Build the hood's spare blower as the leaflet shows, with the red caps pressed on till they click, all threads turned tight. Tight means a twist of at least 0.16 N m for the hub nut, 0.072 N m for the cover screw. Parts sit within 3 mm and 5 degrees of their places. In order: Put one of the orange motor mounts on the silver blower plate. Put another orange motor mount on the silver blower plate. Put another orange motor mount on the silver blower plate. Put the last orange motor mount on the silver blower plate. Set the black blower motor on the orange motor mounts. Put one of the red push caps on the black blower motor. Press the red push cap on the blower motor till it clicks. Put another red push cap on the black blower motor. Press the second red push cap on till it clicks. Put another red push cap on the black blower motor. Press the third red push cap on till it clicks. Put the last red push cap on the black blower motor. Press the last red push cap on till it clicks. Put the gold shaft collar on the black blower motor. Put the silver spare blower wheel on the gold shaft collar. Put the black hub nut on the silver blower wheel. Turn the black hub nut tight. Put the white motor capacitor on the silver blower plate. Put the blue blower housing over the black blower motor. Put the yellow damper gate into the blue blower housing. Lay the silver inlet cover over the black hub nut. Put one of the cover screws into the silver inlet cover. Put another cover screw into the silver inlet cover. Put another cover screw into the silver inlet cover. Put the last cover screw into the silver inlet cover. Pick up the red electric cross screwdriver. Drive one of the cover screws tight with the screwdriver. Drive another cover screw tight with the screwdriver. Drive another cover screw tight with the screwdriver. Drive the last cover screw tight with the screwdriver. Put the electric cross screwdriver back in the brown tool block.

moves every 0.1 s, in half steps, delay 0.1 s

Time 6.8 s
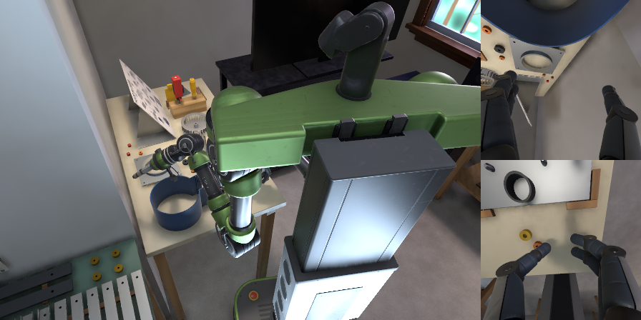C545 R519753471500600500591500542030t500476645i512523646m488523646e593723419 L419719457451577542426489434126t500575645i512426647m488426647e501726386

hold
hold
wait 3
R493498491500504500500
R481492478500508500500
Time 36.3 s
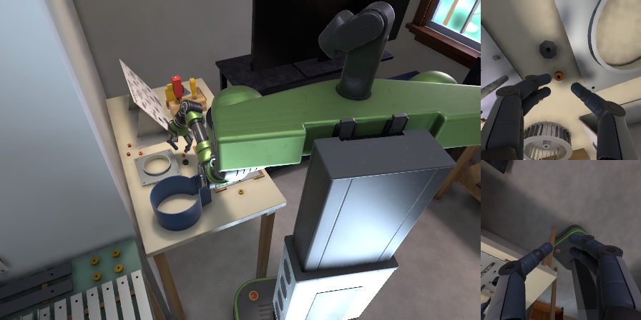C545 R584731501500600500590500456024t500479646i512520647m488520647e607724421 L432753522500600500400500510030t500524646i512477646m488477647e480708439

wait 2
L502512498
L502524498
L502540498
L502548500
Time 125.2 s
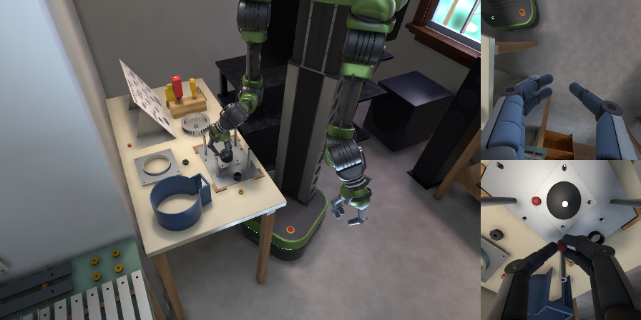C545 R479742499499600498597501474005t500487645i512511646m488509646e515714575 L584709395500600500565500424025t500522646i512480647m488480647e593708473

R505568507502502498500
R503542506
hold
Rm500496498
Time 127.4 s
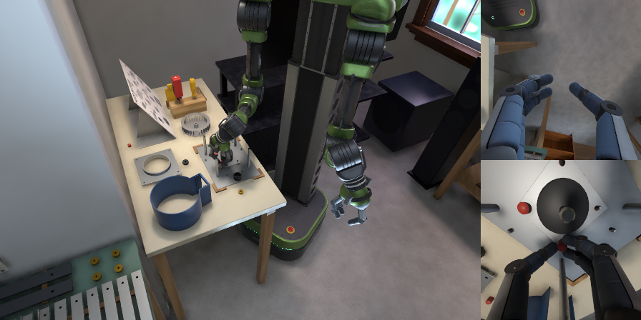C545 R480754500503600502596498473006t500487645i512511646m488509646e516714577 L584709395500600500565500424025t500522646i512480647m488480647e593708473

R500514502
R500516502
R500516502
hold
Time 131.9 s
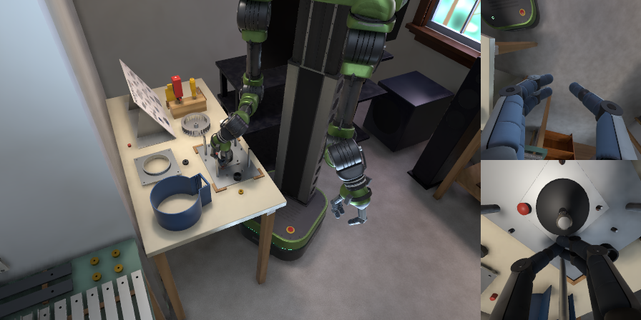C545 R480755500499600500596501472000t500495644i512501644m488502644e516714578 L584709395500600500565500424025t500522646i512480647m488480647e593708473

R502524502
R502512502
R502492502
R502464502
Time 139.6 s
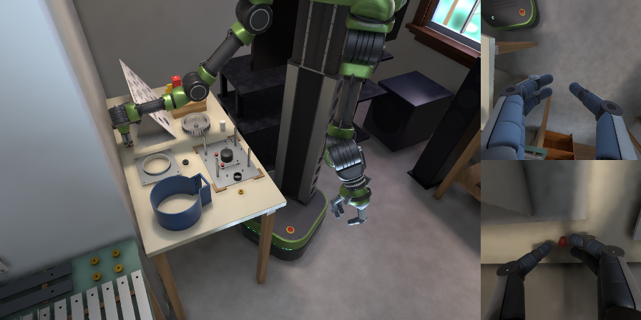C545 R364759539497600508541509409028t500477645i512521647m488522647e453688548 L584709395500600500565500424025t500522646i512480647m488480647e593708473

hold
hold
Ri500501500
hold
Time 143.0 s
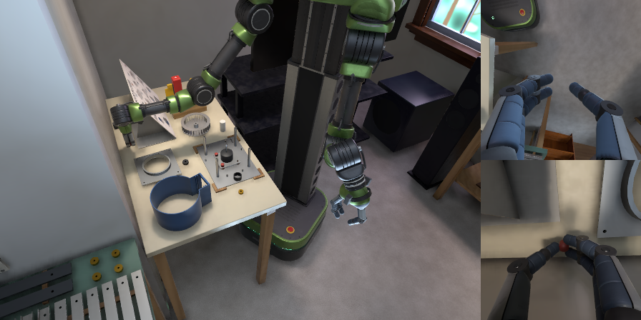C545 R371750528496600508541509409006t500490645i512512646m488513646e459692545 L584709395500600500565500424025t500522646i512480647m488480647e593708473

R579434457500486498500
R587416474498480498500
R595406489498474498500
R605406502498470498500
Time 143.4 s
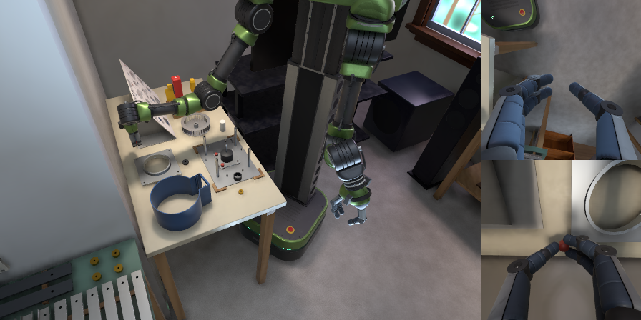C545 R383741520496600508547509412006t500490645i512512646m488513646e468697544 L584709395500600500565500424025t500522646i512480647m488480647e593708473

R616416507500466498500
R626436509500462498500
R637456510500458498500
R641476509500456498500
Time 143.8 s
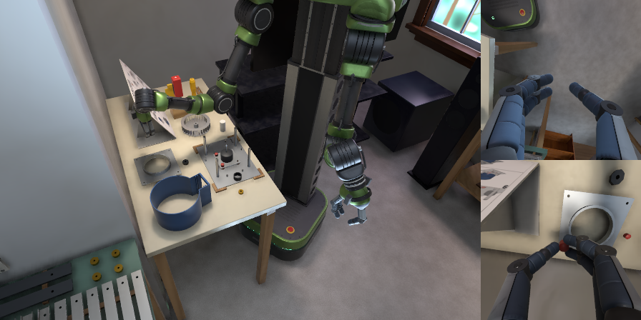C545 R400727520495600506561508421006t500490645i512512646m488513646e480705548 L584709395500600500565500424025t500522646i512480647m488480647e593708473

R645490511500454498500
R647498510500454500500
R647502510500454500500
R647502510500454500500
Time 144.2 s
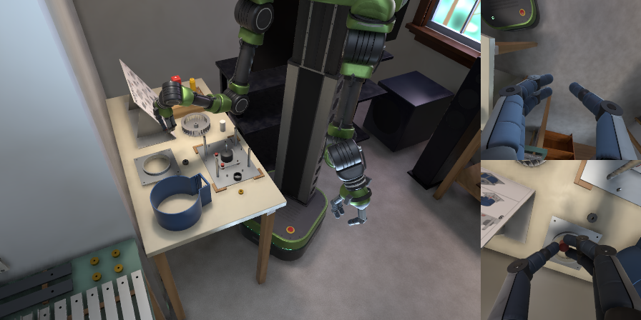C545 R422724522494600504579507439006t500490645i512512646m488513646e498712557 L584709395500600500565500424025t500522646i512480647m488480647e593708473

R645502511500454498500
R645502511500454498500
R645504511500454498500
R644514509500456500500
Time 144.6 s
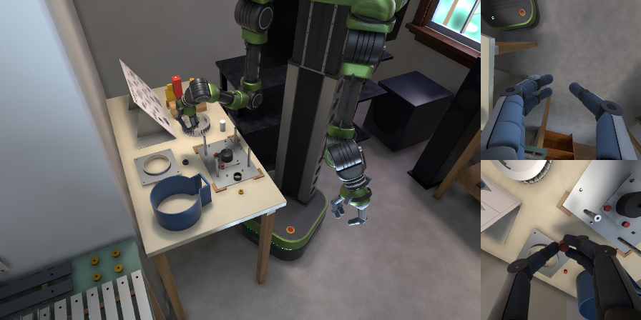C545 R445724523493600503591508460006t500490645i512512646m488513646e514714570 L584709395500600500565500424025t500522646i512480647m488480647e593708473

R641528509500456500500
R635548510500458500500
R624568509500460500500
R614588509498464500500
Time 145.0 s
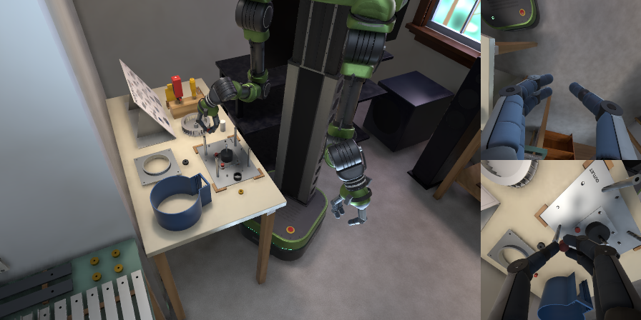C545 R467727524491600502598509483006t500490645i512512646m488513646e524712589 L584709395500600500565500424025t500522646i512480647m488480647e593708473

R602602506498468498500
R586608507500474498500
R567604505500480498500
R543586504
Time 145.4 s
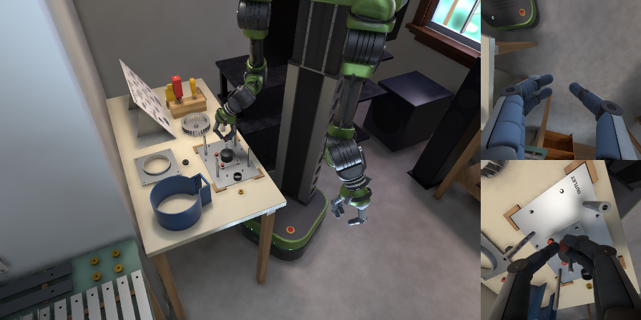C545 R484741525491600500600509502006t500490645i512512646m488513646e521706608 L584709395500600500565500424025t500522646i512480647m488480647e593708473

R525566503498492500500
R510540503
hold
hold
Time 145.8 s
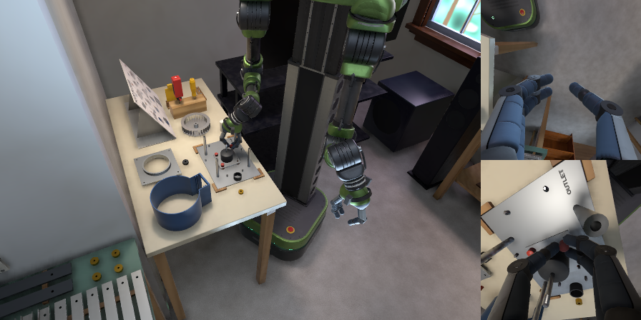C545 R489752525491600499599509507006t500490645i512512646m488513646e517704613 L584709395500600500565500424025t500522646i512480647m488480647e593708473

hold
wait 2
Rt500506498m500493498
R500502502
hold
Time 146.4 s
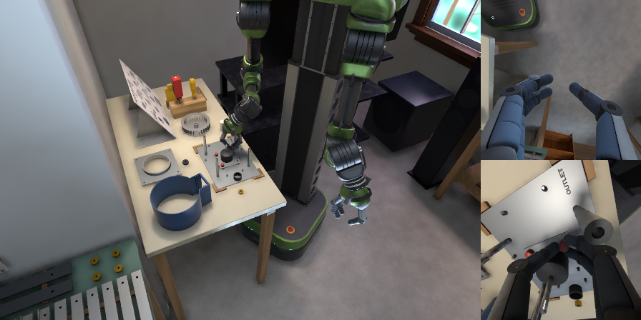C545 R490753525491600499599509508006t500490645i512512646m488513646e517704613 L584709395500600500565500424025t500522646i512480647m488480647e593708473

hold
R498506502501500496500
R498506500501500492500
R498508500502500488500
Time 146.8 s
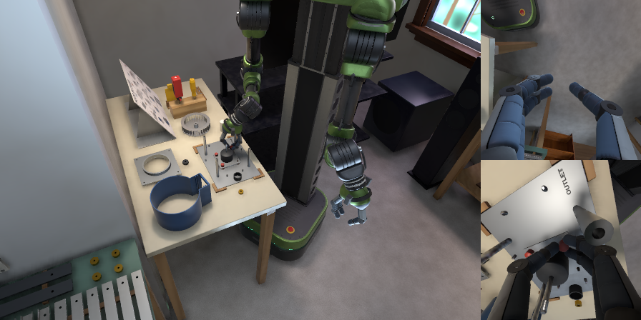C545 R489753525491600499599509508006t500489645i512512646m488513646e517704613 L584709395500600500565500424025t500522646i512480647m488480647e593708473

R498508500502500488500
R498506500501500490500
hold
R500506500500500498500
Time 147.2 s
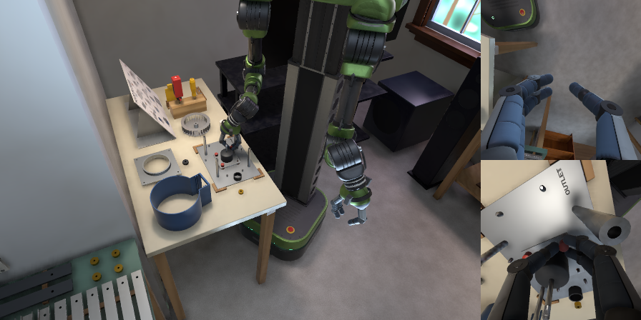C545 R489754525498600500600502508006t500489645i512512646m488513646e520705612 L584709395500600500565500424025t500522646i512480647m488480647e593708473

R500508502
R500512502
R500514502
R500516502
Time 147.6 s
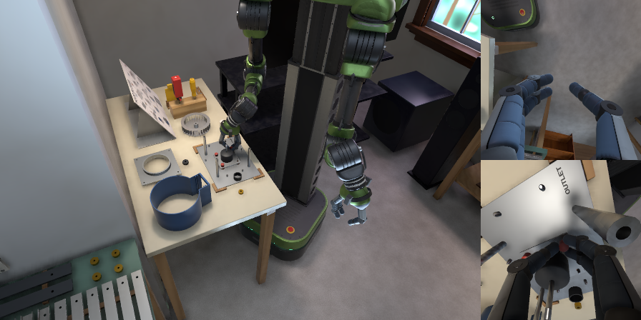C545 R489755525499600500600501508006t500489645i512512646m488513646e521705611 L584709395500600500565500424025t500522646i512480647m488480647e593708473

R502516502
hold
R500508502
hold
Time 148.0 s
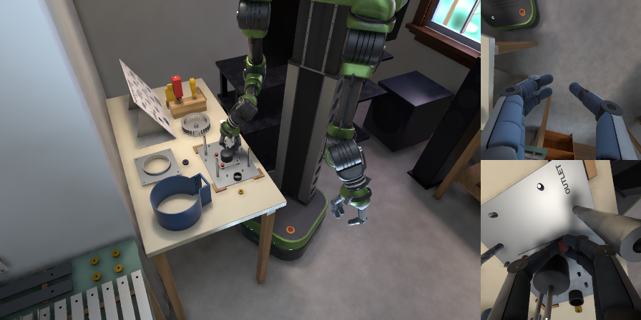C545 R489757525499600500600501508006t500490645i512512646m488512646e521705612 L584709395500600500565500424025t500522646i512480647m488480647e593708473

hold
hold
Rt500503499i500497499m500497499
Rt500499500i500499500m500500501
Rt500498500i500502500m500502500
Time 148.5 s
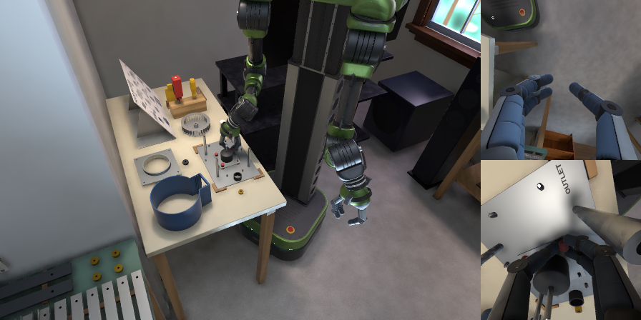C545 R489757525499600500600501508006t500490645i512512646m488512646e521705612 L584709395500600500565500424025t500522646i512480647m488480647e593708473

Rt500497500i500503500m500503500
Rt500496500i500504500m500504500
Rt500493500i500507500m500506500
Rt500492500m500507500
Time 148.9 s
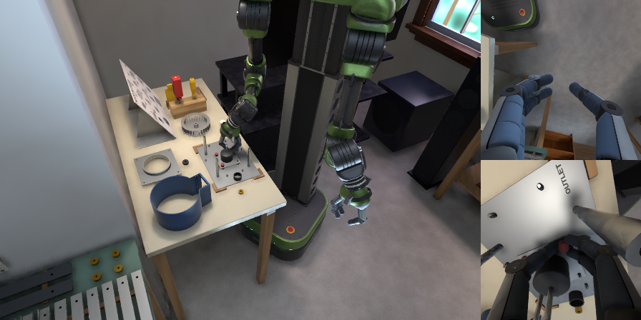C545 R489757525499600500600501508012t500486645i512515646m488515646e521705612 L584709395500600500565500424025t500522646i512480647m488480647e593708473

Ri500502500m500507500
Rt500498500m500505500
Rm500504500
R502498502m500499500
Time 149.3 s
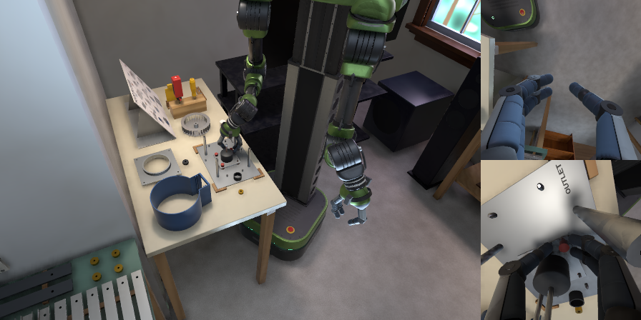C545 R489757525499600500600501508024t500479645i512519646m488522646e521705612 L584709395500600500565500424025t500522646i512480647m488480647e593708473

R502490502t500503499i500499500
R500480502t500506498i500497499m500495499
R500474500t500508497i500494498m500494498
R500478500t500499501i500501501m500501501
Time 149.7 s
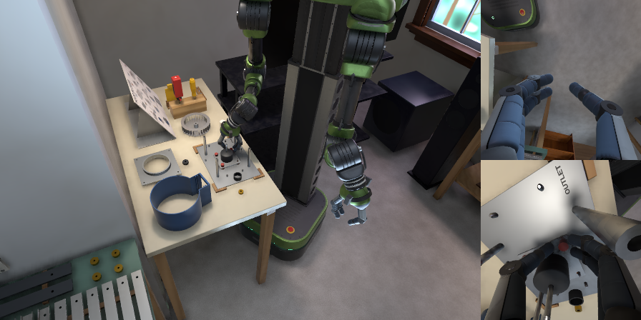C545 R489756525499600500600501508020t500482645i512518646m488521646e521705612 L584709395500600500565500424025t500522646i512480647m488480647e593708473

Rt500495502m500500501
hold
hold
R500500502
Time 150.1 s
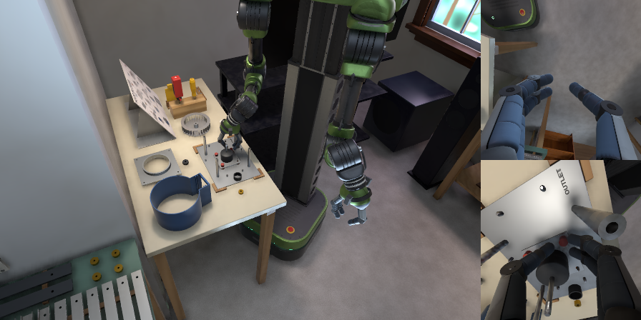C545 R489753525499600500600501508021t500481645i512518647m488519646e521705611 L584709395500600500565500424025t500522646i512480647m488480647e593708473

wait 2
Rt500505500i500495500m500496500
hold
Rt500505500i500494500m500496500
Rt500505500i500494500m500496500
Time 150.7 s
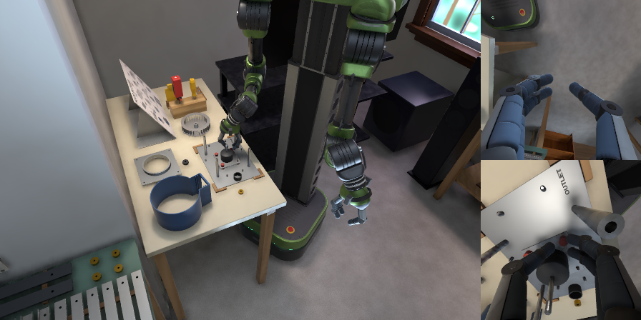C545 R489753525499600500600501508016t500483646i512516647m488516646e521705611 L584709395500600500565500424025t500522646i512480647m488480647e593708473

Rt500505500i500494500m500496500
Rt500505500i500494500m500496500
Rt500505500i500494499m500496500
Rt500505500i500495499m500496500
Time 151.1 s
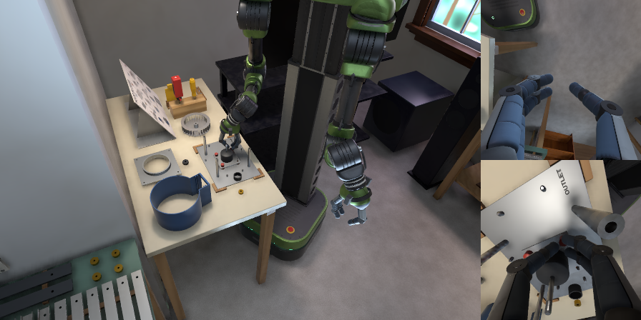C545 R489753525499600500600501508004t500489646i512509647m488512646e521705611 L584709395500600500565500424025t500522646i512480647m488480647e593708473

R502504502t500504500i500497500m500496500
R506510503500500498500m500496500
R508518503m500496500
R506524503t500505498i500496498m500498499
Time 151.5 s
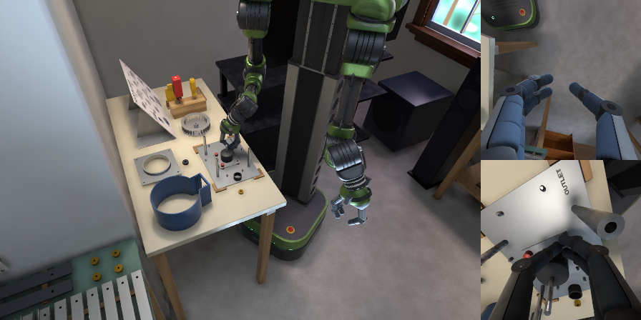C545 R489753525499600500600501508000t500494646i512505647m488507646e521705611 L584709395500600500565500424025t500522646i512480647m488480647e593708473

R504528501t500510496i500492497m500495498
R500534502t500516492i500488495m500491496
R500536502500500498500t500517491i500488495m500490496
hold
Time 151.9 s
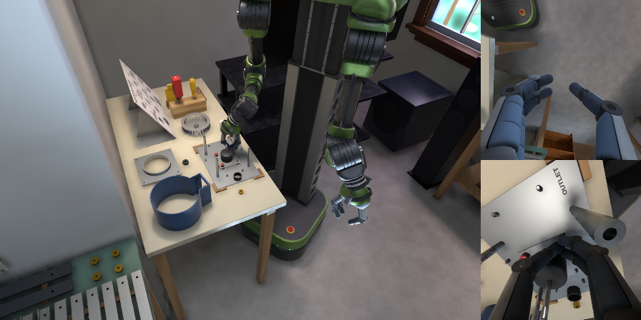C545 R490754525499600500600501508000t500494646i512504646m488505646e520705612 L584709395500600500565500424025t500522646i512480647m488480647e593708473

R500528502m500490496
R500516502
R500496502
R500470502
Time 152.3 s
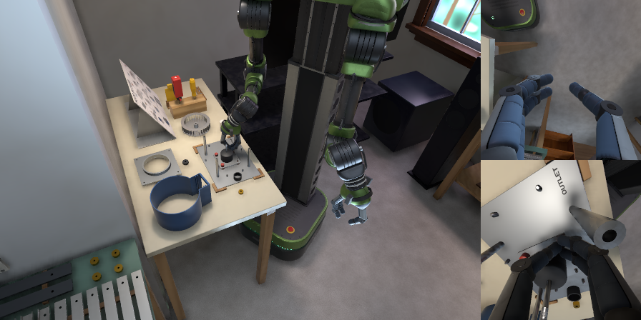C545 R490755525499600500600501508000t500493646i512503645m488504645e521705612 L585709395500600500565500424025t500522646i512480647m488480647e593708473

R502442502
R502418502t500514493m500495497
R503420504t500512494i500492496m500495497
R501434504
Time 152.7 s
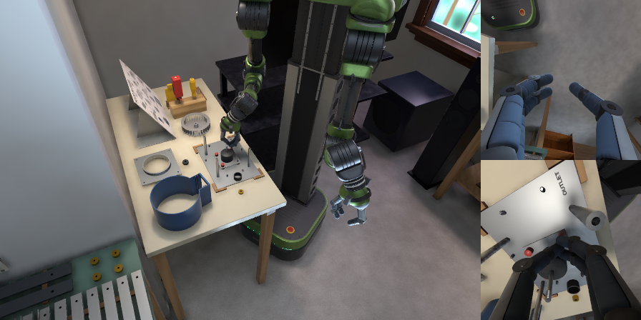C545 R490748525500600500600500508000t500497644i512501645m488502645e520705611 L584709395500600500565500424025t500522646i512480647m488480647e593708473

R500456502t500513493i500491495m500493497
Rt500514493i500490495
Rt500511494i500492496m500495498
Rt500504498i500497499m500499500
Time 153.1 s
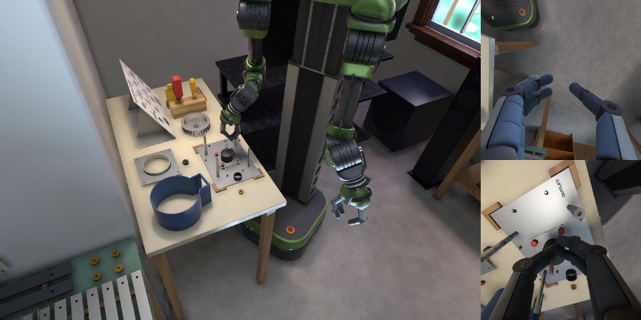C545 R490739525500600500600500508000t500497644i512502645m488503644e520706609 L584709395500600500565500424025t500522646i512480647m488480647e593708473

Rt500500499i500501500m500503501
hold
hold
R500502502
hold
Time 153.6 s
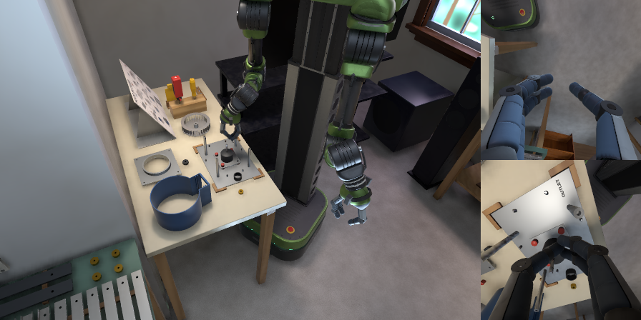C545 R490739525500600500600500508000t500495644i512503646m488505645e520706609 L584709395500600500565500424025t500522646i512480647m488480647e593708473

hold
R498490500t500499500i500501500m500501500
R492478497t500492501i500509501m500507501
R466470488t500484501i500517501m500514501
R439472478t500483501i500517501m500515501
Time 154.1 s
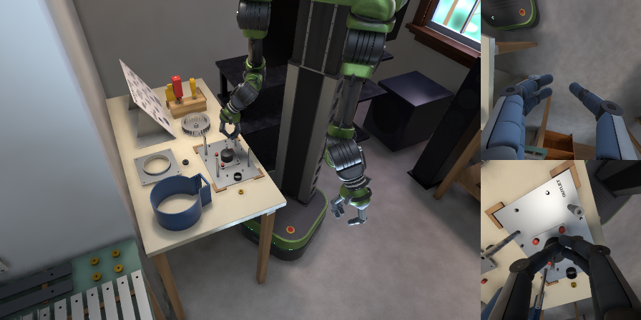C545 R489737525500600500600500508001t500491645i512508646m488509646e520706608 L584709395500600500565500424025t500522646i512480647m488480647e593708473

R406478464
R383482453
R369486445t500499500
R366490437
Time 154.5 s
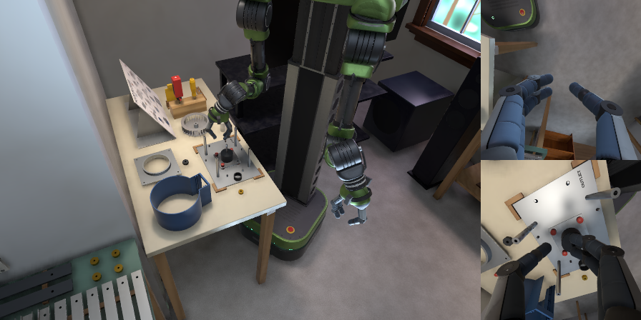C545 R475733519501600500600499508028t500477646i512522647m488522647e524710596 L584709395500600500565500424025t500522646i512480647m488480647e593708473

R371494429
R376496420
R379498413
R383500409
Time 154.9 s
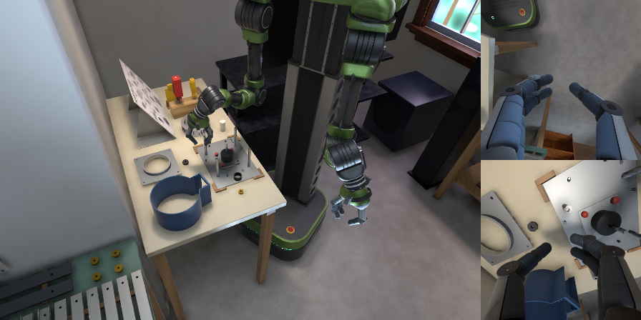C545 R455732507501600500600499508028t500477646i512522647m488522647e518714575 L584709395500600500565500424025t500522646i512480647m488480647e593708473

R384500407
R384500405
R386500404
R386500406
